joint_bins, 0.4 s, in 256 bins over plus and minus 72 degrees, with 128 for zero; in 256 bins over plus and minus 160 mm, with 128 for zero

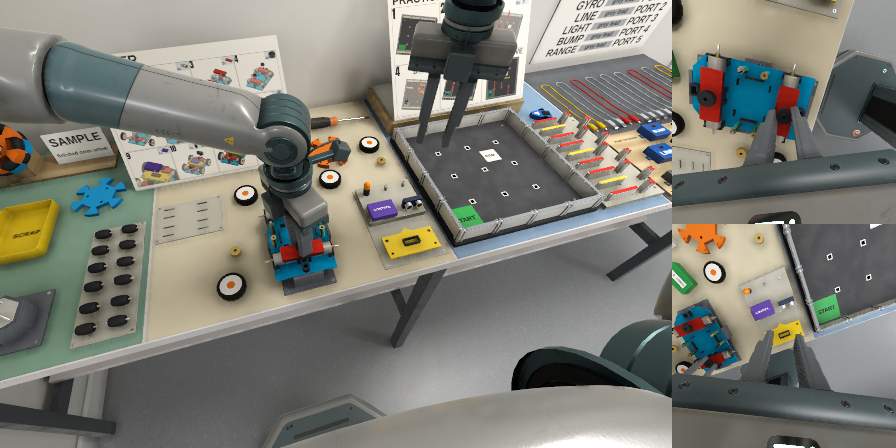R joints 118 57 -107 118 -74 89 89, 509 -307 244, 0 0 -100, -50 -87 0, 32. L joints 100 9 -108 113 -88 71 33, 461 -48 84, 0 0 -100, -94 -35 0, 22. Torso joints 657. Base. Camera 126 -22 588, 57 -16 -80, -27 -96 0

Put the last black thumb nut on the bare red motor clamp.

128 128 128 128 128 128 128 63 127 128 129 128 127 130 44 34 128 128 128 128
